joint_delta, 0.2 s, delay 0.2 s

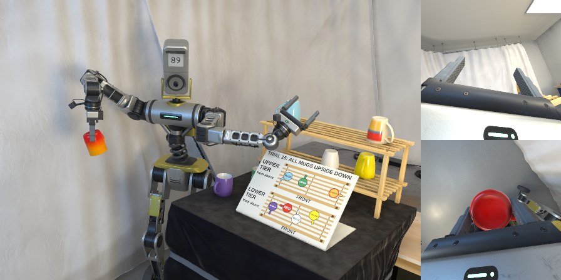R joints 134 31 -125 81 -56 87 94, 495 -207 264, 5 -3 -100, -83 -56 -3, 76. L joints 91 4 90 86 122 -55 -82, 270 669 439, -45 57 69, 42 81 -40, 104. Torso joints 457. Base. Camera 1987 797 784, -91 -28 -29, -31 95 3

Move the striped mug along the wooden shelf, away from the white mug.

R477439485527523477840490 L391443450539452310370500 B500500500
